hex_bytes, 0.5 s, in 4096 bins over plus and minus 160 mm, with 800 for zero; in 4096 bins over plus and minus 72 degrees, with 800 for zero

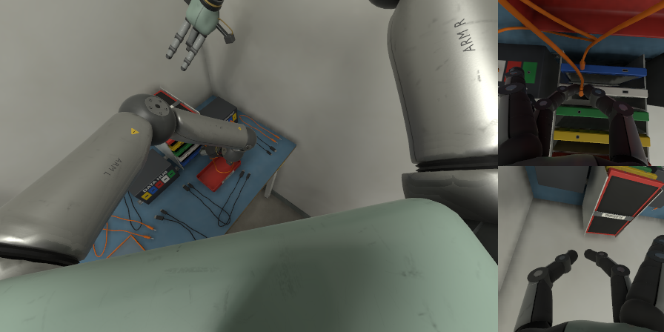R -173 314 603, -51 83 22, -39 1 -92, 9, tips 0 -14 145, 23 102 130, 0 13 147, -23 102 129. L -193 663 465, -59 61 53, -66 0 -75, 3, tips 0 12 144, 23 -87 141, 0 -9 146, -23 -84 143. Base. Camera 756, 0 88 48, 100 0 0

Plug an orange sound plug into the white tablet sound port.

800800800800800800EC68008008008008008008008008008008008007CD809843800800800FFF800800800800800800800800800800800800800800800
